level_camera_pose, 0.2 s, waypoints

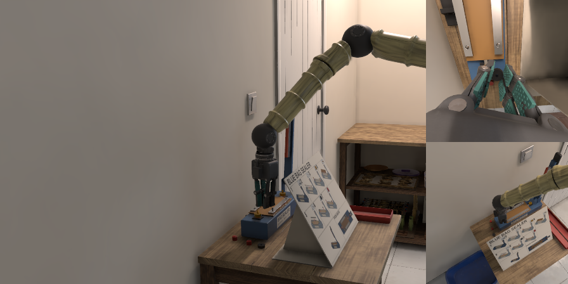R 163 561 1742, 0 100 0, 68 0 -73, 20. Base. Camera 691, -1 19 98, 100 3 0
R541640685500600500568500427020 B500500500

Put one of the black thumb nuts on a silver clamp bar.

R545641691501600500589499454017
